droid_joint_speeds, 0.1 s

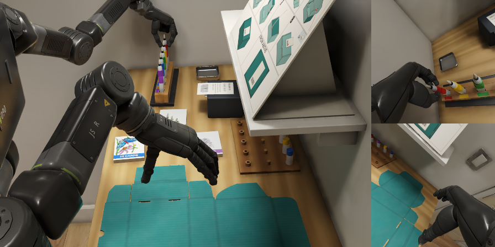R joints 89 60 -78 133 61 -87 72, 408 -199 261, 0 0 -100, 100 0 0, 96, tips 15 -12 123, 21 106 124, 4 106 125, -13 107 122, -28 104 102. L joints 34 49 35 54 36 -80 -39, 426 716 131, 0 0 -100, -98 -19 0, 14, tips 15 -31 124, 24 -60 126, 6 -61 125, -10 -40 58, -22 -41 51. Torso joints 313. Base. Camera 384 -882 807, 5 84 -54, 99 -9 -5

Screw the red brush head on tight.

[0.00, -0.01, 0.00, 0.00, 0.00, 0.00, 0.00, 0.00, 0.000, 0.000, 0.000, 0.000, 0.000, 0.000, 0.000, 0.000, 0.000, 0.000, 0.000, 0.000, 0.000, 0.000, 0.000, -0.19, -0.32, -0.03, 0.67, -1.08, 0.13, 1.85, 0.75, -0.001, 0.017, 0.000, -0.001, -0.033, -0.001, 0.000, -0.028, 0.000, 0.007, 0.006, 0.021, 0.007, 0.019, 0.021, 0.000, 0.000, 0.000, 0.00]
